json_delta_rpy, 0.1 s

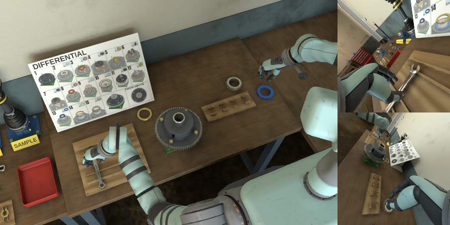R 473 -230 203, 0 0 -100, 58 82 0, 0, tips 12 30 105, 13 48 106, 5 37 63. L 464 453 51, 1 5 -100, -19 -98 -5, 26, tips 13 -20 104, 18 -59 105, 3 -58 105. Base. Camera -87 366 1180, 49 -18 -85, -37 -93 -1

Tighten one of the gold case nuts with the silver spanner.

{"left": {"position": {"x": 0.3, "y": 2.1, "z": -1.7}, "rotation": {"roll": 0.4, "pitch": -0.1, "yaw": 2.7}}}
